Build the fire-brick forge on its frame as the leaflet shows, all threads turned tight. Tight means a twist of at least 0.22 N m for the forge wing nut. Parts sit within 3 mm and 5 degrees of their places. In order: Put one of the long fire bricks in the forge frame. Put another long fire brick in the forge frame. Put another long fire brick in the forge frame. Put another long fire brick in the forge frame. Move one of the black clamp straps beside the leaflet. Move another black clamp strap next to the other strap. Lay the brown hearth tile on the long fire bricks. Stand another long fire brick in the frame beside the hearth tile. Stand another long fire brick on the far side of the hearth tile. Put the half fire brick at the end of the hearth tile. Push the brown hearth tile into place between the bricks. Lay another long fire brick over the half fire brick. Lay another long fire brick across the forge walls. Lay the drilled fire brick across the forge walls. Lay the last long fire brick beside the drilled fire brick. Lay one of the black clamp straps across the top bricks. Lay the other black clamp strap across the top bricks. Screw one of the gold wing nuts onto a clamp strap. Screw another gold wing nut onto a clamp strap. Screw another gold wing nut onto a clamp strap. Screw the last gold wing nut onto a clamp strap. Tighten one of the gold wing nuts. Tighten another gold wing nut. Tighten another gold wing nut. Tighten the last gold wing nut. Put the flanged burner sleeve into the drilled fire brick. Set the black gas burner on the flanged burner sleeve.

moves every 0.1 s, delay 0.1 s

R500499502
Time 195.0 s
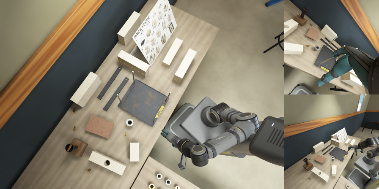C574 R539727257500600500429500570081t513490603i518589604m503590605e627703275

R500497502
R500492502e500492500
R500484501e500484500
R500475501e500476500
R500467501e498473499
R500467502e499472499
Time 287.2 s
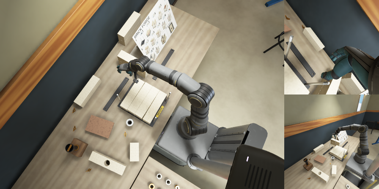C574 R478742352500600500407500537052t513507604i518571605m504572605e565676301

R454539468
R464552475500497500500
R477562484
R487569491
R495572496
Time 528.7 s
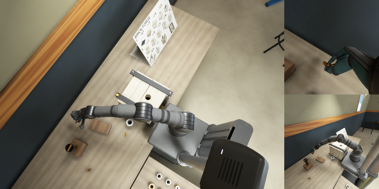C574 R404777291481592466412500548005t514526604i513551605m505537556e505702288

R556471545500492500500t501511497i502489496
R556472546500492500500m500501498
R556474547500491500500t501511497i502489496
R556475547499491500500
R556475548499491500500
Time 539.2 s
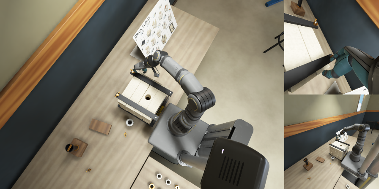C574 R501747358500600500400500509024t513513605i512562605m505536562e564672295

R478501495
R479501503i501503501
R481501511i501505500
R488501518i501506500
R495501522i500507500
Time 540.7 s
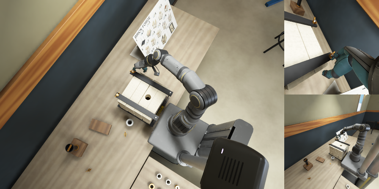C574 R502747360500600500400500509027t513513605i511569605m505536562e567673298

R482501486i502495500
R478500492i502496500
R478500501
R480501509i501502501
R487501517i501505501
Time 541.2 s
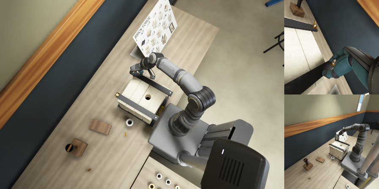C574 R495747355500600500400500509022t513513605i513559605m505536562e565672297

R494501521i500507501
R503501522i499507500
R510501521i499506500
R517501515i499504500
R521500509i498501500
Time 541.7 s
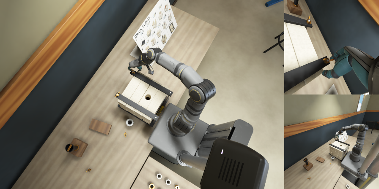C574 R494748362500600500400500508026t513513605i514567606m505536562e567676306

R517500501
R509500497i499496500
R503500495
Ri500494499
R500500498i500494499
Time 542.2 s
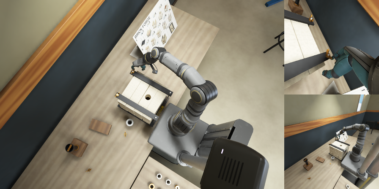C574 R499748363500600500400500509027t513513605i512570606m505536562e569675304

Ri501494499
Ri501495500
Ri501495500
Ri501495500
R503499496
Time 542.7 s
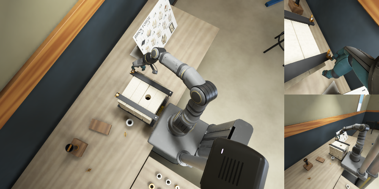C574 R499748363500600500400500509025t513513605i512566605m505536562e568675303

R507499492i502496500
R507499488
R505499488
R501500490
R498500494
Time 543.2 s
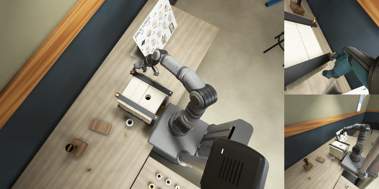C574 R501748360500600500400500509025t513513605i513565605m505536562e567673299

hold
Ri501500500
hold
Ri501502501
Ri501503501
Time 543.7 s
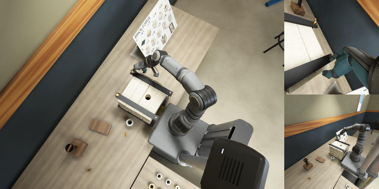C574 R501748358500600500400500509023t513513605i513562605m505536562e566673297

hold
Ri500503500
Rt500501500i500500499
R500500501t500503500i500497500
R501498503t500507499i500493499m500500499
R502490504t501510498i501490498m500500497
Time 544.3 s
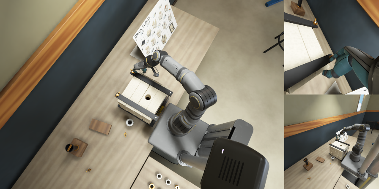C574 R501748358500600500400500509022t513515605i513562605m505536562e566673298

R501478503499500500500t500501500i500502500m500500501
R490471494496499498500
R474470481491496495500t499496501i499506501m500500502
R460476467488493493500
R453482456489491492500
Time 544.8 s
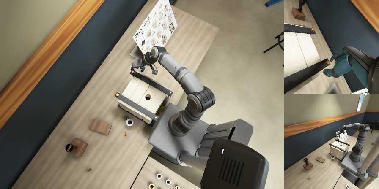C574 R497739356503600495400503506019t513517604i513562605m505536562e564672296

R452487448493490492500
R452490442496490493500
R453492439498490493500
R455494438499490494500
R457499437500492495500
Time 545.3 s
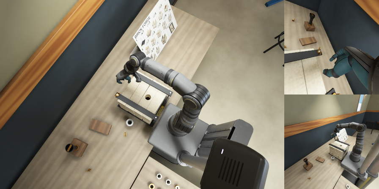C574 R478734334515598487401514493020t513517604i513562605m505536562e560673299

R459505437500496497500
R462511436500501498500
R464516436500504500500
R467522436500508501500
R468526437500510503500
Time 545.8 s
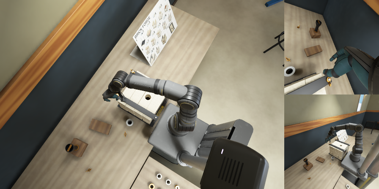C574 R463737309519597488402518490020t513517604i513562605m505536562e553673298

R470529438499513504500
R472531439499515505500
R473534439500517505500
R475536439500518505500
R476538439500519506500
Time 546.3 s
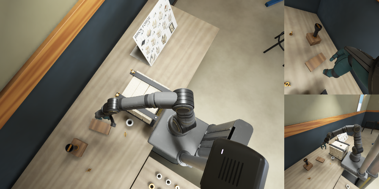C574 R450749285512598485401514509020t513517604i513562605m505536562e546674295

R476539439501520506500
R477540439501520506500
R477540439502520506500
R477540440502520507500e456523463
R477540441502520507500
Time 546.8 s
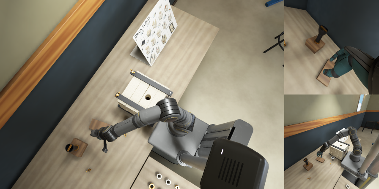C574 R441765260502599484407507535020t513517604i513562605m505536562e531678286

R476539441502520507500
R476539441502520506500
R476539441501519506500
R476539441500517506500
R476537441498513505500
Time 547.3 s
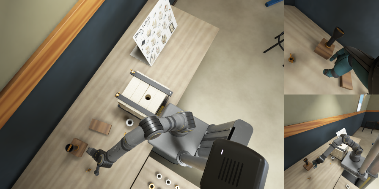C574 R431779238492599487417500556020t513517604i513562605m505536562e514692270

R476535442495509505500
R478532449493505504500
R482529460493503503500
R488522475494501502500
R493513488
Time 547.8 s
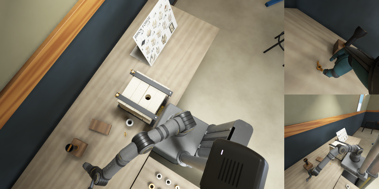C574 R422793216484597483425499566020t513517604i513562605m505536562e505715254

R497505496498500501500
hold
hold
hold
R499507501
R499514501
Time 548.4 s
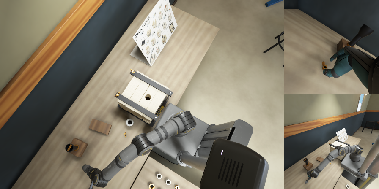C574 R420797212483597481425500566020t513517604i513562605m505536562e505720252

R499519500
R499518501
R499512501
hold
R500502501
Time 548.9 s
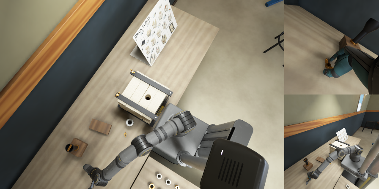C574 R420803212483597481425500566020t513517604i513562605m505536562e504724251

hold
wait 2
Rt500506500i500496500
hold
Ri500496500
Rt500504500i500496500
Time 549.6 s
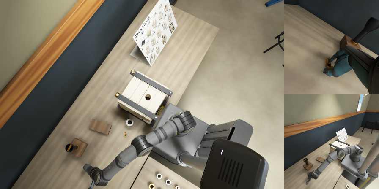C574 R420803212483597481425500566014t513521605i513559605m505536562e504725251

Rt500504500i500496500
Rt500504500i500496500
Rt500504500i500496500
Rt500504500i500496500
Rt500501500
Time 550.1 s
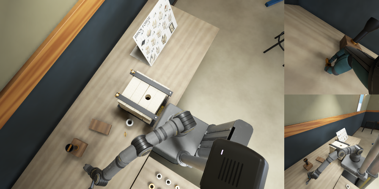C574 R420803212483597481425500566007t513526605i513555605m506536562e504725251

Rt500503499i500496499
Rt500508497i501493497m500500498
Rt501511496i502490496m500500497
hold
Rm500500497
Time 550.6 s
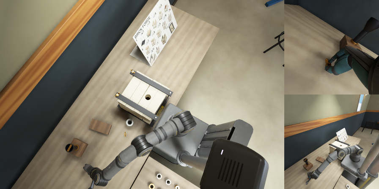C574 R420803212483597481425500566004t513528604i513552605m506536561e504725251

Rm500500497
hold
Rm500500497
hold
R501497501
R501488501m500500498
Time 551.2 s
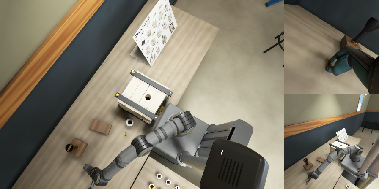C574 R420803212483597481425500566004t513528604i513552605m506536556e504725251

R501477503
R503465516500499500500
R507459531t502510497m500501499e505451527
R511456547500498500500
R514456556500497500500
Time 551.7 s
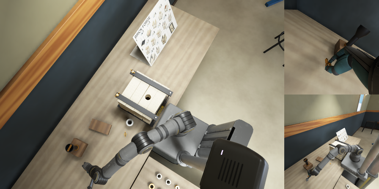C574 R421793218483597480425500566004t513528604i513552605m506537554e505716254

R516458562500497499500
R517459564500497499500
R517461565501497499500
R517461565501496499500
R516462566
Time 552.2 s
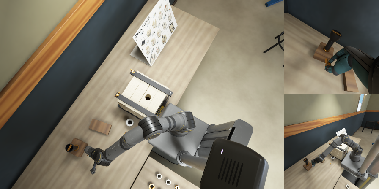C574 R426778239484597480422500563004t513528604i513552605m506537553e513693270

R516462566500497499500
R516462566500497499500
R516462566500496499500
R516463566
R516463566501497499500
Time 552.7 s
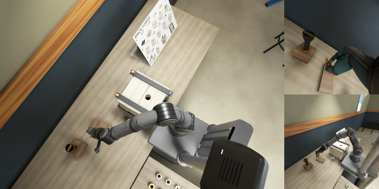C574 R434762267486597479419501558004t513528604i513552605m506537553e528680282

R516462566501497499500
R516462566501496499500
R516462566501496500500
R516463565500496500500
R516463564500496500500
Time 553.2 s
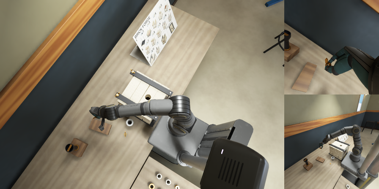C574 R440747293487597479416501555004t513528604i513552605m506537553e542674288

R516464563500496499500
R514468555
R511474545501497500500
R507483529
hold
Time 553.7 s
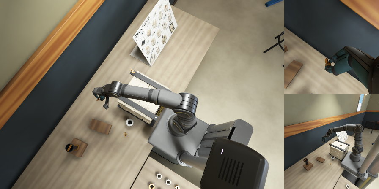C574 R446734315489597479414501551004t513528604i513552605m506537553e548673290

hold
hold
hold
B499500500
B494499500
B485497500
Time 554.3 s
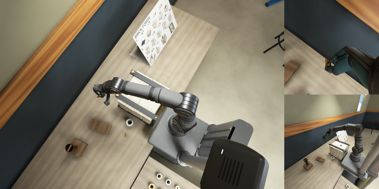C574 R447733317489597480414500551004t513528604i513552605m506537553e549672291

B473495500
B462493500
B452491500
B444490500
B438488500
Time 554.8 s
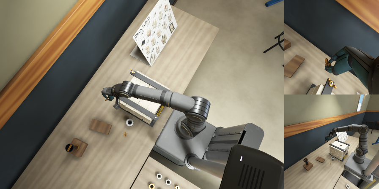C574 R461733312489597480414501551004t513528604i513552605m506537553e563672285

B434488500
B432487500
B431487500
B433487500
B437489500
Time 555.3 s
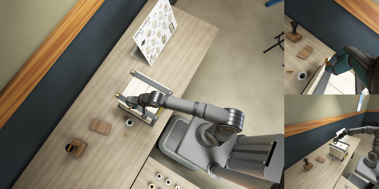C574 R493733300489597480414500551004t513528604i513552605m506537553e595672273

B443490500
B451491500
B460492500
B470494500
R498501502499500499500 B481496500
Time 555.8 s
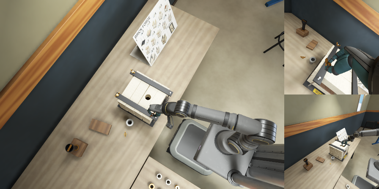C574 R520733290488597480414500551004t513528604i513552605m506537553e622672263

hold
hold
hold
hold
hold
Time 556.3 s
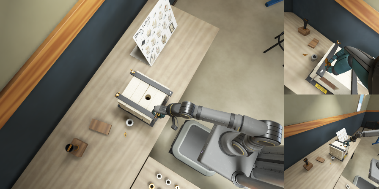C574 R524733289489597479414501551004t513528604i513552605m506537553e626673262

hold
hold
R500510501501500501500
R500520502502500502500
R500528501502500502500
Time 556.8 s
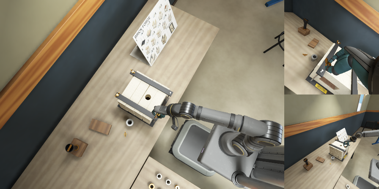C574 R524734289489597479414501551004t513528604i513552605m506537553e626673262

R500529501
R501522501
hold
hold
hold
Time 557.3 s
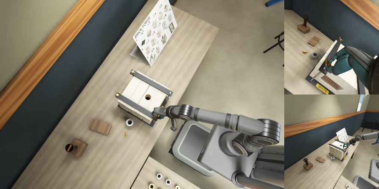C574 R525743289487597481414499551004t513528604i513552605m506537553e625673264

hold
R500503500
R500506500500500501500
R500507500
R500506501
R500505501
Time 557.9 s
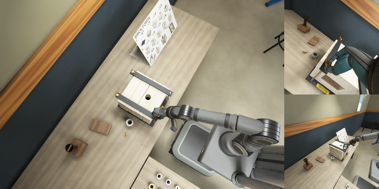C574 R525745289486597481414498551004t513528604i513552605m506537553e625673264

R500505501
hold
hold
hold
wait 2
R500501501
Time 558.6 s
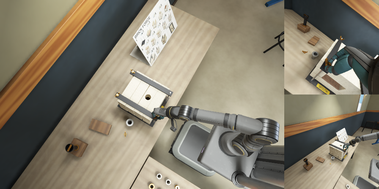C574 R525746289486597481414498551004t513528604i513552605m506537553e624673264

R500503501
R500504501
R500504500
R500503500
R500503500
R500503501
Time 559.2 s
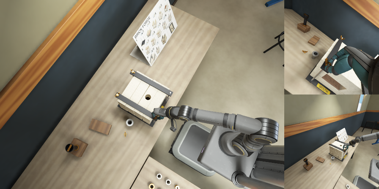C574 R524748289486597481414498551004t513528604i513552605m506537553e624674265

hold
hold
R500500501
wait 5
R500498500t501509497i501493498
R503496500t500504499i500497499
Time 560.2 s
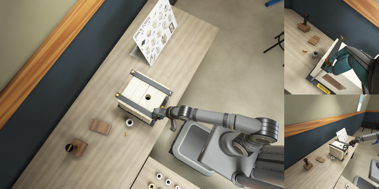C574 R525748289486597481414498551004t514528604i513552604m506537553e624674265

R513495504t500499500i500501500
R524496507
R530497502t500497500i500500499
R528499493t500496500i501499499
R518500483502500498500t500494500i501501499
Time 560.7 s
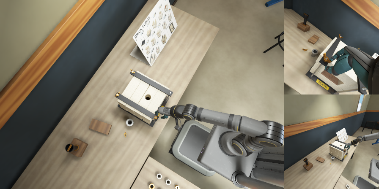C574 R531747290486597481414498551009t514526604i513558605m506537553e628672262

R509500478503500497500t500488500i501508500m500499504
R498500478504500496500i500510501m500499506
R489500480505500496500t499492501i500510501m500499506
R481499486505500496500i500507500m500500505
R477499493505500497500i500506500
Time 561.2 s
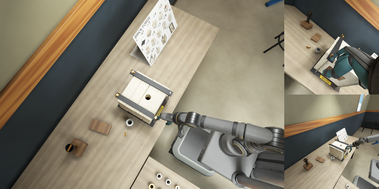C574 R533747282490598486414499551025t513514604i512567605m506536559e631671256

R476499502505500497500
R478500509505499497500i501503500m499500501
R485500517506500497500
R493500521505500497500m500500501
R503500521505500496500i500501500
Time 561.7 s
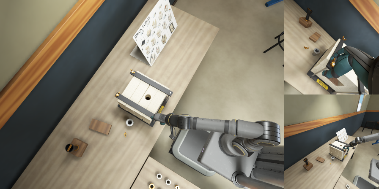C574 R526747284495600493414499551027t513513605i513569605m505536562e625673262

R510500519505500496500
R517500514505500497500i499500500
R521500507504500497500i499499500
R521500499503500498500
R519500492i499497500
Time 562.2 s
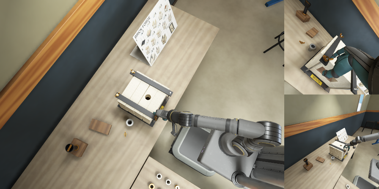C574 R530747289499600499414500550028t513513605i513571605m505536562e626673262

R513500485i499496500
R507500481i499495500
R498499480i500494500
R490500481i501493500
R483500486i501493500
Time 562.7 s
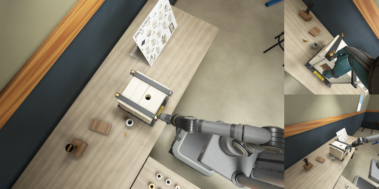C574 R534747284500600500414500551028t513513605i511570605m505536562e629671257

R478500491i502494500
R477500499
R479501507i502499500
R485501515i501503500
R492501520i501505500
